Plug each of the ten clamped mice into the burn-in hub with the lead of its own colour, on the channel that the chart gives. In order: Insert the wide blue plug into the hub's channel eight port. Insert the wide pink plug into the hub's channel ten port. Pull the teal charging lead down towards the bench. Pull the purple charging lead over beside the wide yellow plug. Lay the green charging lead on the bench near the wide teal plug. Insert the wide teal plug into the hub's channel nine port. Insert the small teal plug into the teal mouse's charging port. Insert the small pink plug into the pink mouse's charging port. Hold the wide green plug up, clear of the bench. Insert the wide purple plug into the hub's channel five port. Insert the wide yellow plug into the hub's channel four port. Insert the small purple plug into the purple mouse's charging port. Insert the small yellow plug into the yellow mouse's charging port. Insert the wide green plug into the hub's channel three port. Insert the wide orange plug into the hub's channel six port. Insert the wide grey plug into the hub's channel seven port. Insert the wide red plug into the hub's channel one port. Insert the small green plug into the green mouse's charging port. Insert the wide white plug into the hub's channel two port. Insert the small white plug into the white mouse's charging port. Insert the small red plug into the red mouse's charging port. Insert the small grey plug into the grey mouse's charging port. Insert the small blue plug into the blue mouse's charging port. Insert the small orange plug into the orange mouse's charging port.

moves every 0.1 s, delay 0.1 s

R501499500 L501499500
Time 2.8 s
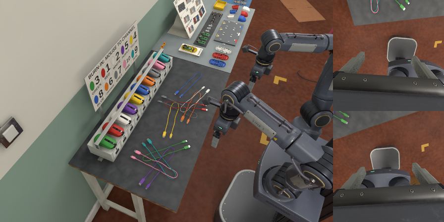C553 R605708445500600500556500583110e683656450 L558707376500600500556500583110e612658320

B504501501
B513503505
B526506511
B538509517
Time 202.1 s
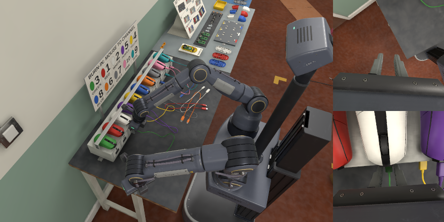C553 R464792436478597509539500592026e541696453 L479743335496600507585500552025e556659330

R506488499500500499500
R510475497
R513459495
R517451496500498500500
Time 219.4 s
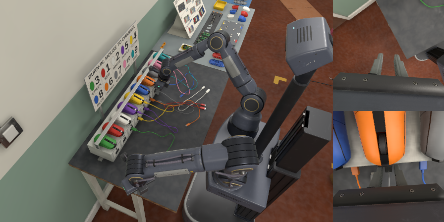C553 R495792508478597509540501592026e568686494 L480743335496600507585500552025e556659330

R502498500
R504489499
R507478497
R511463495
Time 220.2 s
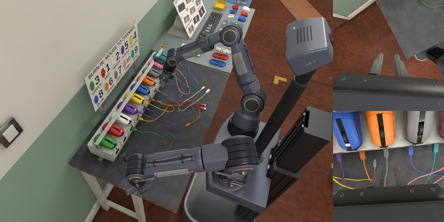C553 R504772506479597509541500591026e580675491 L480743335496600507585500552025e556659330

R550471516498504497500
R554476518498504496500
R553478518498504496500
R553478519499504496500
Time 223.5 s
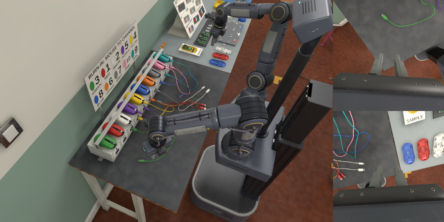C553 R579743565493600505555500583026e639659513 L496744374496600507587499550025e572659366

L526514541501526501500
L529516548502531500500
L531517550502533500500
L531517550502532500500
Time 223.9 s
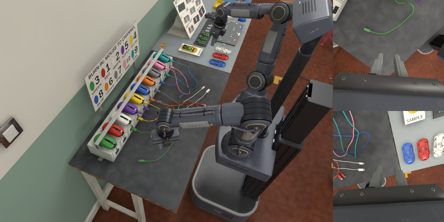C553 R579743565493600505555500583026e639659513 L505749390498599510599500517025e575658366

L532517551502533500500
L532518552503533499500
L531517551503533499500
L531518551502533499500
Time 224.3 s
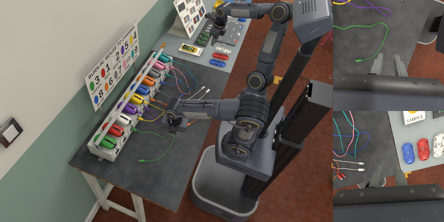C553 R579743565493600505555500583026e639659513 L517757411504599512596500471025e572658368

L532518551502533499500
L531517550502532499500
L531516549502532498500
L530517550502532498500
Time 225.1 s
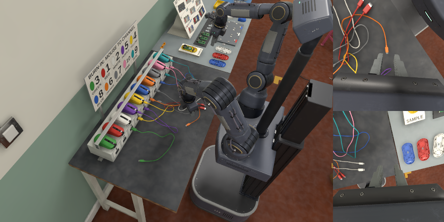C553 R579743565493600505555500583026e639659513 L542772453518598506533499406025e549664392

L530517549501532498500
L529517546501530498500
L526518543501527499500e495523552
L518518530501518499500
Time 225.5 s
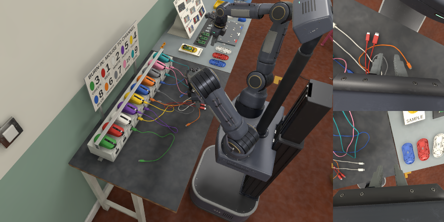C553 R579743565493600505555500583026e639659513 L553779474522598497488499401025e541673414

L511516517500510500500
L504509505
hold
hold
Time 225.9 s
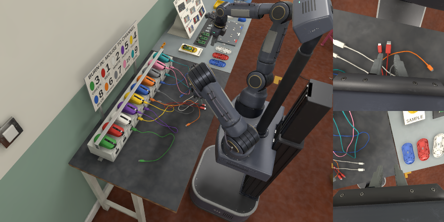C553 R579743565493600505555500583026e639659513 L559785483521597492470499405025e540679426

hold
hold
hold
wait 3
L510506495501500500494
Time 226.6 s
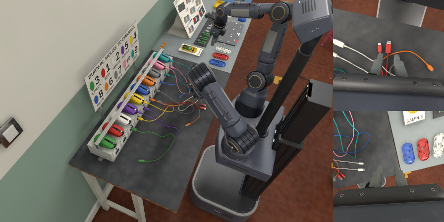C553 R579743565493600505555500583026e639659513 L559785483521597493470499404025e540679426

L518513493501500501500
L520520492
L515524495501500501500
L510525496
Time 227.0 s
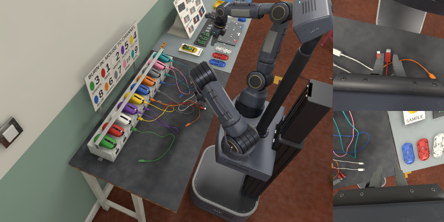C553 R579743565493600505555500583026e639659513 L565792481520598494470500404019e542679428

L505521498
L497513500
L489504503
L484500504
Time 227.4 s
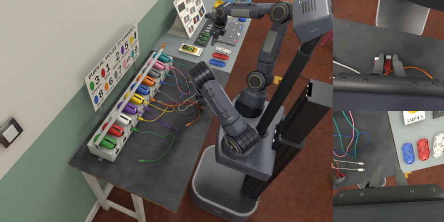C553 R579743565493600505555500583026e639659513 L565799481520598494470500404019e541683433

L485500504
L491500501
hold
hold
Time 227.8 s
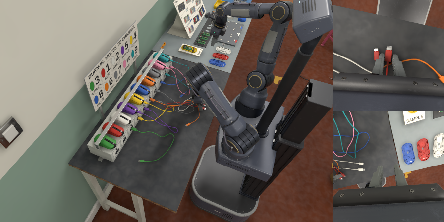C553 R579743565493600505555500583026e639659513 L560799482520598494470500404019e539685432

L500499499500500500481
hold
hold
hold
hold
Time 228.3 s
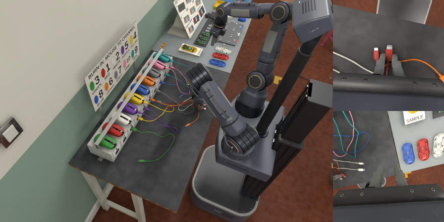C553 R579743565493600505555500583026e639659513 L560799482520598494470500404015e539685432

hold
L499488500
L496476501500498500500
L494463501500488498500
L494457500499476496500
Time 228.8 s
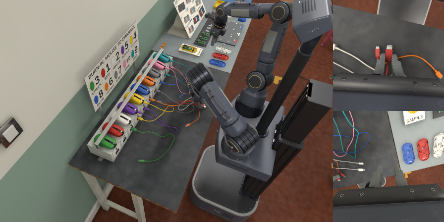C553 R579743565493600505555500583026e639659513 L559793483520598495473500404015e539683430

L495454499499467495500
L496454499500463494500
L496455499501462494500
L495455499502461494500
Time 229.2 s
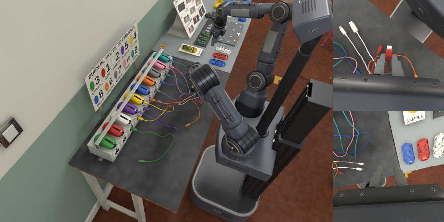C553 R579743565493600505555500583026e639659513 L557774483527596506520501402015e542673417

L495454499502461494500e524476465
L496455499503462495500
L496454500504461495500
L495455499505462496500
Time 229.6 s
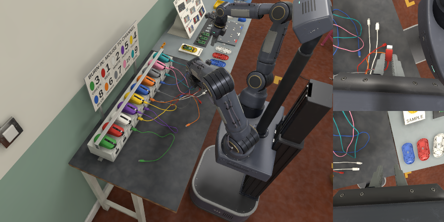C553 R579743565493600505555500583026e639659513 L555756483526593525569501427015e551663403

L494453499506462496500
L493453499506463496500
L491452500508464497500
L489451500509465498500
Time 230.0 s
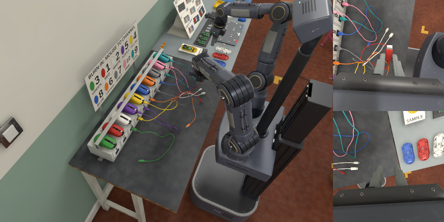C553 R579743565493600505555500583026e639659513 L552737483512589544596500473015e564657388

L488449500510466499500
L487449500510468501500
L486449501511468502500
L485448501511468503500
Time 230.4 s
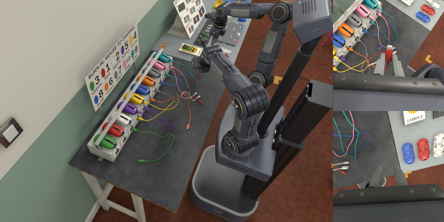C553 R579743565493600505555500583026e639659513 L546716483488582556598501520015e573656376

L485448501511468504500
L486449500510468505500
L486449501510468507500
L485447501509467508500
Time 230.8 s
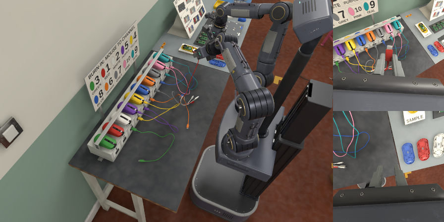C553 R579743565493600505555500583026e639659513 L540695484457572555579500561015e576656373

L485448501508468509500
L485448501507468510500
L485451501505469510500
L486452501504469510500
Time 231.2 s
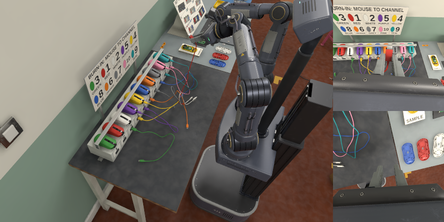C553 R579743565493600505555500583026e639659513 L534674484428560536545500589015e577654384

L489462500503475508500
L493475499502484506500
L496486498501491504500
L499495498
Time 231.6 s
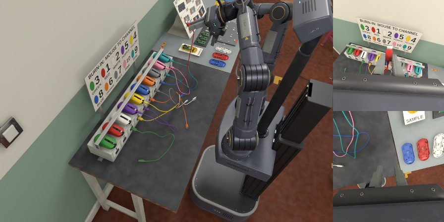C553 R579743565493600505555500583026e639659513 L530660485415551514516499599015e580654401

L500499498
hold
hold
hold
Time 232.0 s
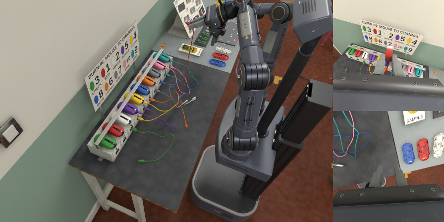C553 R579743565493600505555500583026e639659513 L529660485414550513515500599015e580654402

hold
hold
L502500498
hold
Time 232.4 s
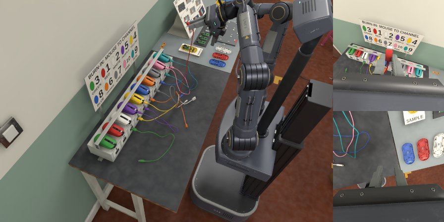C553 R579743565493600505555500583026e639659513 L529660485414550513515500599015e580654402

L501499498
hold
hold
hold
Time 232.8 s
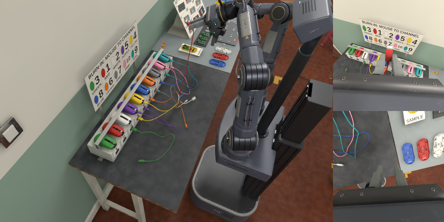C553 R579743565493600505555500583026e639659513 L529660485414550513515500599015e580654402

hold
hold
hold
hold
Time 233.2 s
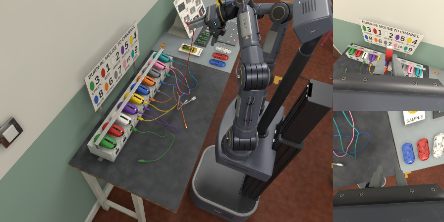C553 R579743565493600505555500583026e639659513 L529660485414550513515500599015e580654402

hold
hold
hold
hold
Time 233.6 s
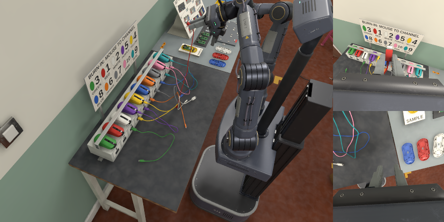C553 R579743565493600505555500583026e639659513 L529660485414550513515500599015e580654402

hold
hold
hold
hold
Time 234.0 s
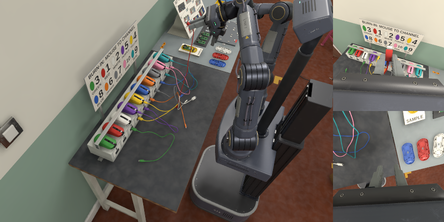C553 R579743565493600505555500583026e639659513 L529660485414550513515500599015e580654402

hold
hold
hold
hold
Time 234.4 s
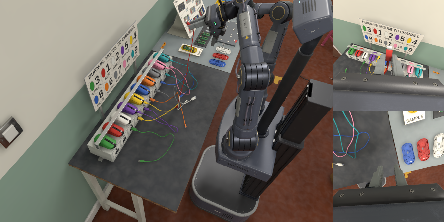C553 R579743565493600505555500583026e639659513 L529660485414550513515500599015e580654402

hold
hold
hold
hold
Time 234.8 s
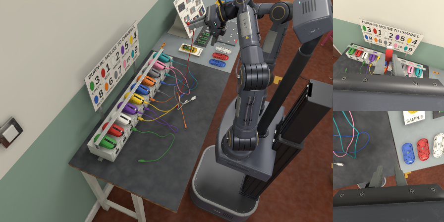C553 R579743565493600505555500583026e639659513 L529660485414550513515500599015e580654402

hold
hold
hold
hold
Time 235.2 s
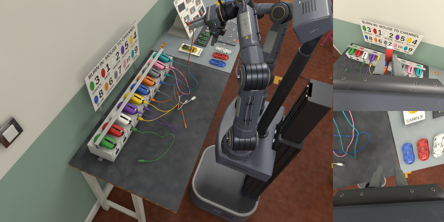C553 R579743565493600505555500583026e639659513 L529660485414550513515500599015e580654402

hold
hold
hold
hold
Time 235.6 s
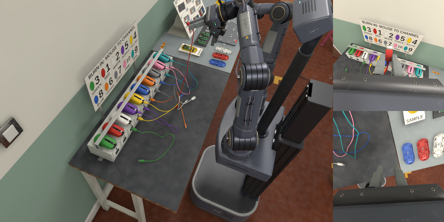C553 R579743565493600505555500583026e639659513 L529660485414550513515500599015e580654402

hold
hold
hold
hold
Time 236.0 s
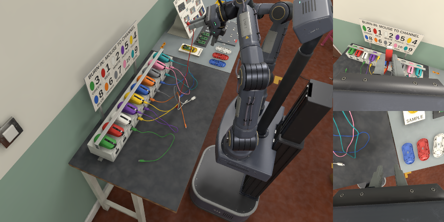C553 R579743565493600505555500583026e639659513 L529660485414550513515500599015e580654402

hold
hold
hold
R495502489502495502538
